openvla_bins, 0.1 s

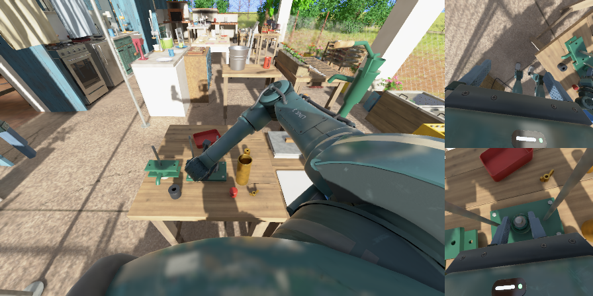R -75 70 658, 0 3 100, 100 1 0, 39. L -485 33 308, 0 73 69, 82 -40 42, 110. Base. Head -35 43. Camera 565, 0 -73 -69

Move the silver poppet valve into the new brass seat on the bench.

128 128 128 128 128 128 7 128 128 128 128 128 128 255 128 128 128 128 128
